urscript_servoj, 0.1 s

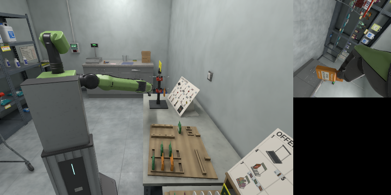R joints -18 78 62 52 -15, 495 -605 1032, 95 -23 -19, 22 97 -9, 0, tips 16 40 124, 17 53 126, 6 44 65, -10 43 57. Torso joints 731. Base. Camera -907 -199 1579, 85 -31 -42, -34 -94 1
servoj([-0.3207, 1.3691, 1.0761, 0.9124, -0.2701])
rq_move(255)
set_thumb([0.016, 0.040, 0.124])
set_index([0.017, 0.053, 0.126])
set_middle([0.006, 0.044, 0.065])
set_ring([-0.010, 0.043, 0.057])
set_torso([0.731])
set_base([0.000, 0.000, 0.0000])

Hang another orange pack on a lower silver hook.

servoj([-0.2439, 1.3425, 1.0597, 0.7710, -0.2644])
set_thumb([0.018, 0.049, 0.122])
set_index([0.017, 0.045, 0.124])
set_middle([0.006, 0.045, 0.065])
set_torso([0.726])
set_base([0.000, 0.000, -0.0002])
